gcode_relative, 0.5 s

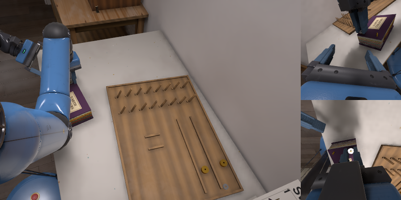R 466 81 84, 1 2 -100, 86 -51 0, 18. L 495 191 83, 26 -89 -37, -87 -5 -49, 94. Base. Camera 92 -386 758, 56 19 -81, 46 -88 11

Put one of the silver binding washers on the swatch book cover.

T1 G91 G1 X0.7 Y-0.1 Z-9.1 A0.0 B0.0 C0.0 S0.0
